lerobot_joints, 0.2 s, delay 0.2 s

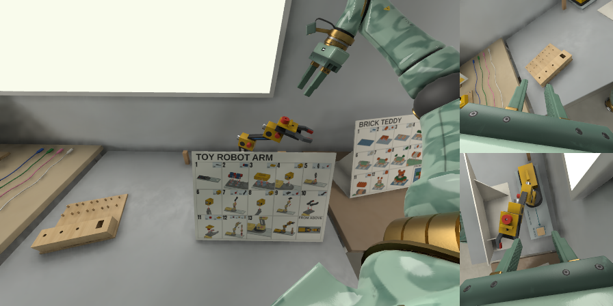R joints 123 70 -83 66 -125 135 -108, 511 -511 382, 18 32 -93, 87 -50 0, 56. L joints 75 93 -58 108 -86 62 -83, 513 421 286, 58 -41 -71, -82 -35 -46, 33. Torso joints 240. Base. Head -29 42. Camera 181 -42 561, 65 -37 -67, -49 -87 0
{"right_j1.pos": 122.6, "right_j2.pos": 70.3, "right_j3.pos": -82.8, "right_j4.pos": 66.1, "right_j5.pos": -124.9, "right_j6.pos": 135.2, "right_j7.pos": -107.8, "right_grip.pos": 51, "left_j1.pos": 75.1, "left_j2.pos": 93.3, "left_j3.pos": -57.6, "left_j4.pos": 108.2, "left_j5.pos": -85.8, "left_j6.pos": 61.7, "left_j7.pos": -83.1, "left_grip.pos": 30, "t1.pos": 240.3, "forward.pos": 0.0, "left.pos": 0.0, "turn_left.pos": 0.0, "pan.pos": -29.4, "tilt.pos": 41.9}

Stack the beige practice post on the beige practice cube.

{"right_j1.pos": 122.7, "right_j2.pos": 70.3, "right_j3.pos": -82.8, "right_j4.pos": 66.1, "right_j5.pos": -124.9, "right_j6.pos": 135.2, "right_j7.pos": -107.7, "right_grip.pos": 51, "left_j1.pos": 75.1, "left_j2.pos": 93.3, "left_j3.pos": -57.7, "left_j4.pos": 108.1, "left_j5.pos": -85.7, "left_j6.pos": 61.7, "left_j7.pos": -83.2, "left_grip.pos": 30, "t1.pos": 240.3, "forward.pos": 41.9, "left.pos": 67.3, "turn_left.pos": -2.8, "pan.pos": -29.3, "tilt.pos": 41.9}
